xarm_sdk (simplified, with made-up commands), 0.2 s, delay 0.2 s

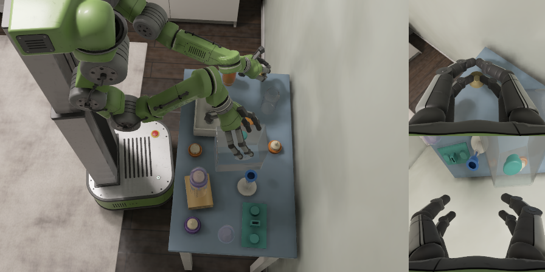R 498 -331 292, 50 -43 -75, 42 88 -23, 93, tips 18 -57 147, 18 53 147, -18 53 147, -18 -53 147. L 650 61 87, 66 28 -69, 43 -90 5, 0, tips 18 4 147, 18 -9 147, -18 -12 146, -18 13 146. Base. Camera 285 -808 1407, 6 41 -91, 99 -12 1
right.set_servo_cartesian([497.9, -330.7, 292.3, -163.3, 38.2, 165.2])
right.set_gripper_position(629)
right.move_thumb(18.4, -56.7, 147.0)
right.move_index(18.4, 52.6, 147.0)
right.move_middle(-18.4, 52.6, 147.0)
right.move_ring(-18.4, -52.5, 147.0)
left.set_servo_cartesian([650.4, 61.4, 87.1, 176.1, -46.0, 28.4])
left.set_gripper_position(0)
left.move_thumb(18.4, 4.0, 146.6)
left.move_index(18.4, -8.5, 146.6)
left.move_middle(-18.4, -12.4, 146.3)
left.move_ring(-18.4, 12.9, 146.2)
base.move(0.0, 0.0, 0.0)

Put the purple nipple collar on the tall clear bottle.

right.set_servo_cartesian([499.3, -435.0, 244.1, -150.9, 21.3, 192.9])
right.set_gripper_position(491)
right.move_thumb(18.4, -50.7, 147.0)
right.move_index(18.4, 41.9, 146.5)
right.move_middle(-18.4, 41.9, 146.5)
right.move_ring(-18.4, -41.8, 146.5)
left.set_servo_cartesian([639.8, 84.2, 106.9, 170.5, -45.9, 30.3])
left.move_thumb(18.4, 0.5, 145.2)
left.move_index(18.4, -4.5, 144.5)
left.move_middle(-18.4, -7.8, 144.8)
left.move_ring(-18.4, 8.4, 144.7)
base.move(0.0, -0.1, 0.0)
